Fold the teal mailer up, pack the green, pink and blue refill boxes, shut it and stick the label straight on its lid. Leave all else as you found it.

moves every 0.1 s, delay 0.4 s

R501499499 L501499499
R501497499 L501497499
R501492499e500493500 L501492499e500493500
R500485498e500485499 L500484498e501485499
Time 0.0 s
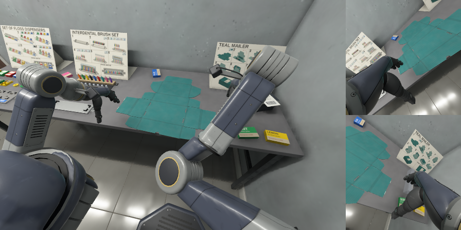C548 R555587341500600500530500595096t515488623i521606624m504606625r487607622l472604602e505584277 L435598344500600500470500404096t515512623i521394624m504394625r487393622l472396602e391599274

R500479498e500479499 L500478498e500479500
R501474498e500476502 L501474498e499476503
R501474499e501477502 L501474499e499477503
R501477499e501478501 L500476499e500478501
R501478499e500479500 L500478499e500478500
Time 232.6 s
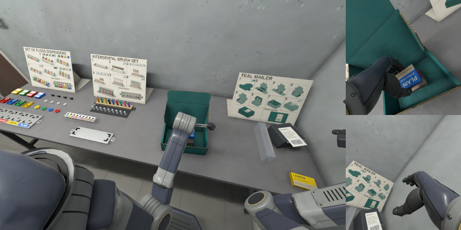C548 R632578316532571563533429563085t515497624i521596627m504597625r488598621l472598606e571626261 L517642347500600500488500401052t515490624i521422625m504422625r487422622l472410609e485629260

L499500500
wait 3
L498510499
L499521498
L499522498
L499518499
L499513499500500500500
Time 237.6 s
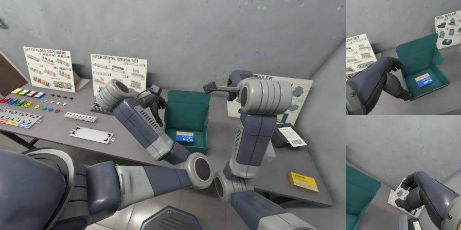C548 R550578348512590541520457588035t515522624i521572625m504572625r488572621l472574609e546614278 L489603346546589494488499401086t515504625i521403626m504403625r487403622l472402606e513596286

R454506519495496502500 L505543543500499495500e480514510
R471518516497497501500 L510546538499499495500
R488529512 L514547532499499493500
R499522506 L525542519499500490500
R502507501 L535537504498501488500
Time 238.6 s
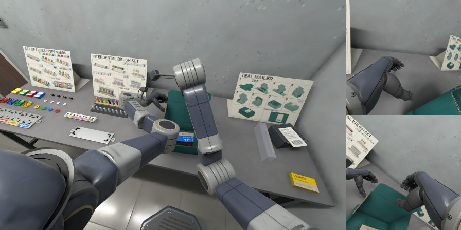C549 R512588365504596528511472595035t515522624i521572625m504572625r488572621l472574609e533606282 L494637389581558488485500401086t515504625i521403626m504403625r487403622l472402606e493597310

L506503496
L501500498
hold
hold
hold
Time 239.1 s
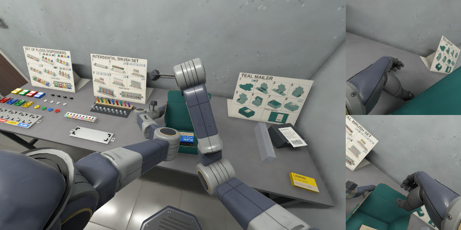C549 R512588365504596528511472595035t515522624i521572625m504572625r488572621l472574609e533606282 L510649384590541484483500401086t515504625i521403626m504403625r487403622l472402606e495601306

R501500498
R502499498 L501499498
R502499498
hold
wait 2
Le496509496
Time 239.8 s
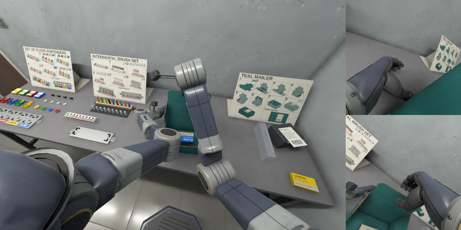C549 R513587365504596528511472595035t515522624i521572625m504572625r488572621l472574609e533606282 L511649384590541484483500401086t515504625i521403626m504403625r487403622l472402606e495601305

Le494518489
Le491522487
Le489522487
Le487521488
Le485520489
L500499499e484518490
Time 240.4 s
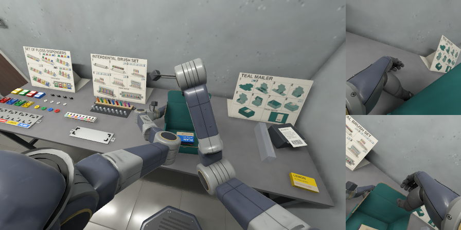C549 R513588365504596528511472595035t515522624i521572625m504572625r488572621l472574609e533606282 L511649384590541484483499401086t515504625i521403626m504403625r487403622l472402606e494605303

Le483516491
Le482515491
Le482514492
Le482513493
Le481511494
